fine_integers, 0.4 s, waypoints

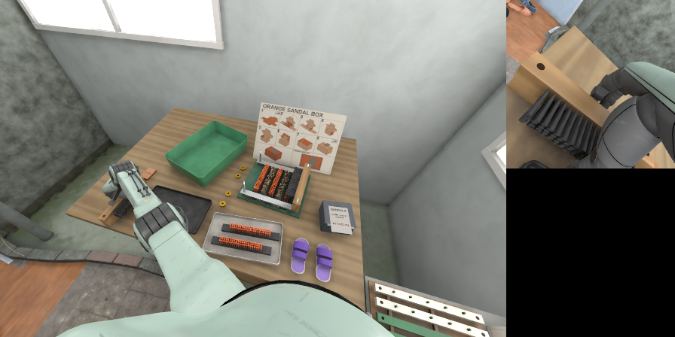R 284 773 44, 11 0 -99, -19 98 -2, 90, tips 19 1 149, 31 110 150, 8 110 150, -13 48 79. Base. Head 28 48. Camera 100 38 811, 59 31 -74, 47 -88 0
28440,77344,4404,-2828,30151,-85,9022,1921,102,14870,3054,11020,14986,795,11048,14976,-1340,4846,7940,0,0,0,4878,8366

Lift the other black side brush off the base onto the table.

29609,75557,9231,-2825,30141,-60,8999,1929,176,14872,3049,10972,14982,788,11000,14966,-1309,4856,7879,-9,0,-2,4874,8367
